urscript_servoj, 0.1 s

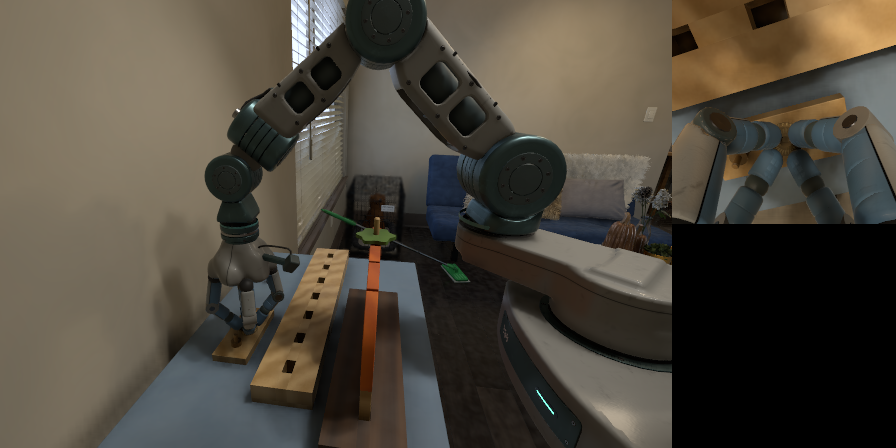R joints 47 -51 38 102 0 39 -23, 574 -100 44, 1 0 -100, 90 43 0, 14, tips 0 -16 155, 18 0 155, 0 17 155, -15 0 154. Torso joints 588. Base. Camera 374 371 405, 9 -94 -34, -100 -10 1
servoj([0.8290, -0.8869, 0.6665, 1.7854, 0.0033, 0.6831, -0.3933])
rq_move(232)
set_thumb([0.000, -0.016, 0.155])
set_index([0.018, 0.000, 0.155])
set_middle([0.000, 0.017, 0.155])
set_ring([-0.015, 0.000, 0.154])
set_torso([0.588])
set_base([0.000, 0.000, 0.0000])

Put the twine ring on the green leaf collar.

servoj([0.8698, -0.9443, 0.5594, 1.7849, 0.0054, 0.7912, -0.3786])
rq_move(255)
set_thumb([0.000, -0.004, 0.148])
set_index([-0.004, 0.000, 0.143])
set_middle([0.000, -0.003, 0.143])
set_ring([0.003, 0.000, 0.143])
